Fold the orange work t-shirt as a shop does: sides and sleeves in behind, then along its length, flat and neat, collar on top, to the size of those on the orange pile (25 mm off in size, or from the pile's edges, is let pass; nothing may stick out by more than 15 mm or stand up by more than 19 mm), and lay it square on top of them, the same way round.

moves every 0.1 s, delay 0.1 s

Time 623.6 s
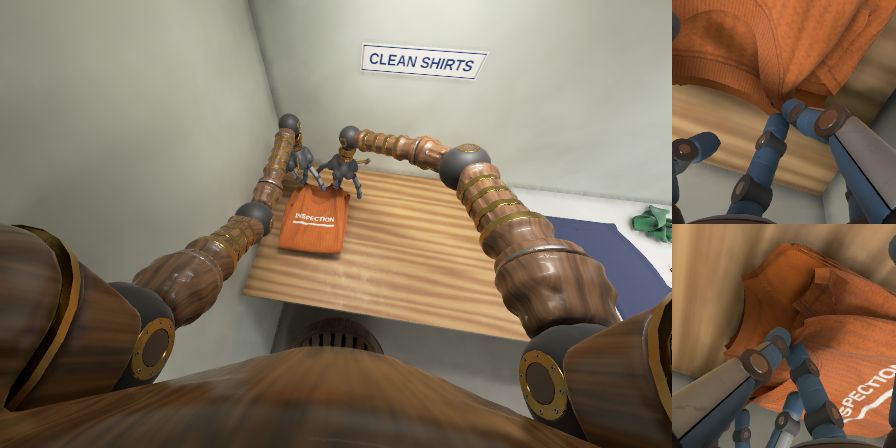C560 R502707423485599506450497413000t500495681i616500677m500512684r384500677e575599343 L461707431507600493442498418000t500511682i615500677m500493683r384500677e440639332 E505560

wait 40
R500500499 L501501499
R500502500 L501502500
R500503500501500500500 L501503500501500500500
R500503500 L501503500
R500503500 L502503500501500500500
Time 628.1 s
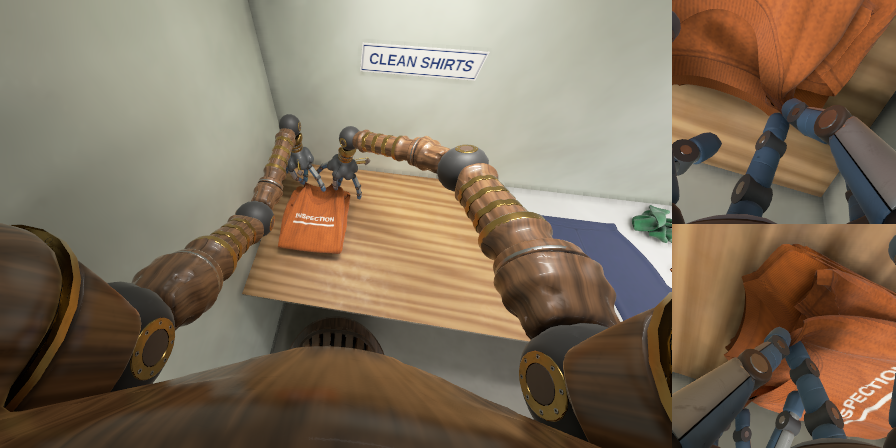C560 R502708423485599506450498413000t500495681i616500677m500512684r384500677e574599343 L461708432507600493442499418000t500511682i615500677m500493683r384500677e440638332 E505560

R500502500501500500500 L502502500
R500502500 L502502500501500500500
R500503501 L503502500
R499503501501500500500 L503503499
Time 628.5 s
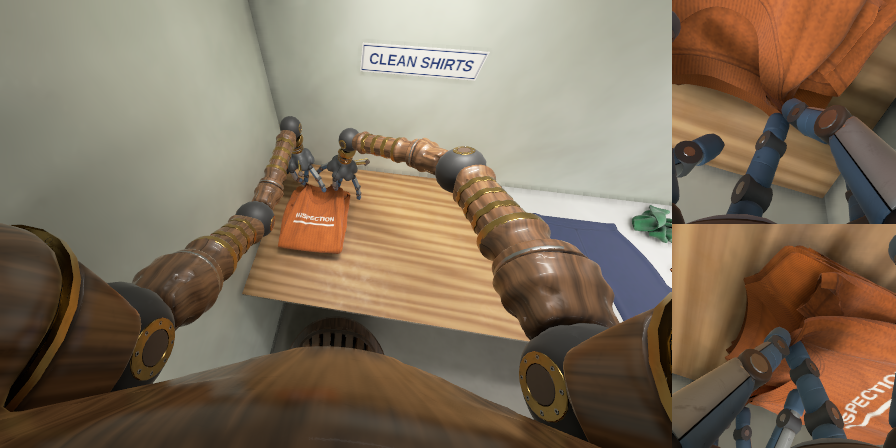C560 R501710424485599507450499413000t500495681i616500677m500512684r384500677e573600343 L461710432507600494442500418000t500511682i615500677m500493683r384500677e440638332 E505560

R498503500 L503503500501500500500
R498503500 L503503500
R499503501501500500500e487501501 L504503499
R499503501 L504503500501500500500
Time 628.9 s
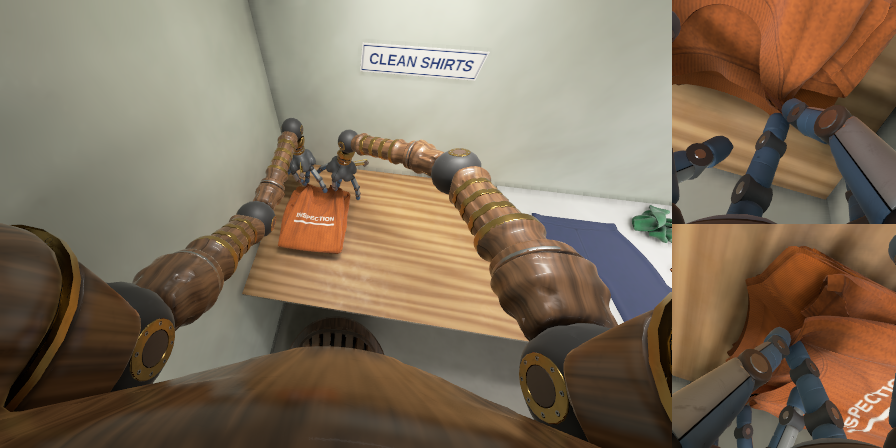C560 R500712425485599507450499413000t500495681i616500677m500512684r384500677e571602343 L463712433507600495442500418000t500511682i615500677m500493683r384500677e441638332 E505560

R499503501 L503503500
R499503501501500500500 L503503500501500500500
R499503500 L503503500
R499503500501500500500 L502503500501500499500
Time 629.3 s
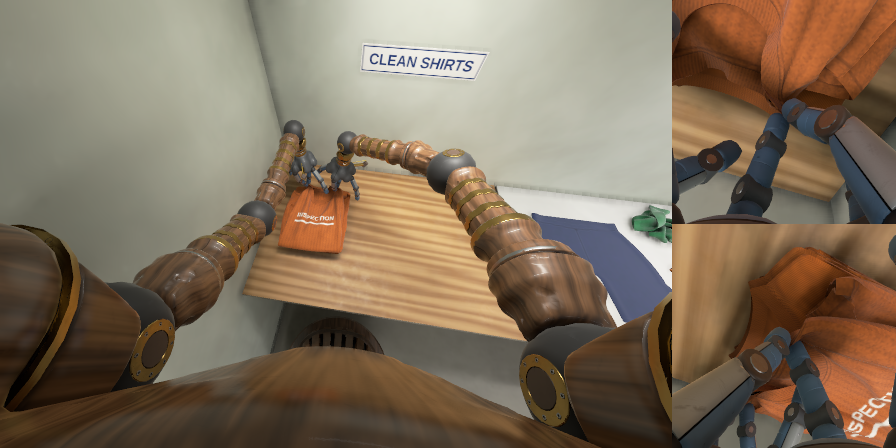C560 R500714426485599508450500413000t500495681i616500677m500512684r384500677e568602343 L464714434507600496442501418000t500511682i615500677m500493683r384500677e442638332 E505560

R500503501 L501503501
R501503501501500500500 L501503501501500500500
R501503500 L501503500
R501502500 L501503500501500500500
